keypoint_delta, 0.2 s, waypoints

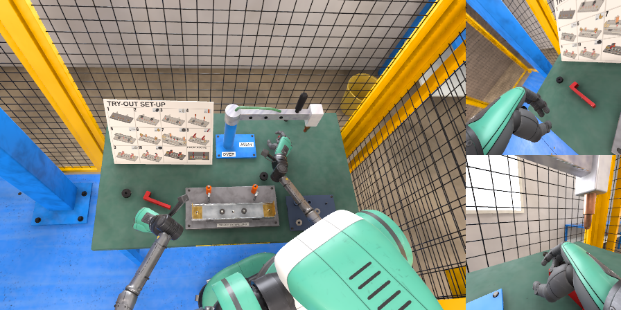R 290 1298 738, -29 65 71, 66 -40 63, 22, tips 15 21 124, 15 73 125, 6 43 74, -10 40 66, -22 39 60. L -191 1165 301, 0 100 0, 87 0 -49, 14, tips 15 -33 124, 23 -61 125, 7 -61 125, -10 -41 66, -21 -39 59. Base. Camera 1336, 7 89 44, 100 -8 0

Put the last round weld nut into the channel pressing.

R512500535516502505518511493t500499500i500499501m500501500r500501500l501500500 L500500500496500502504500498t500500500m500500500r500500500l500500499 B500500500
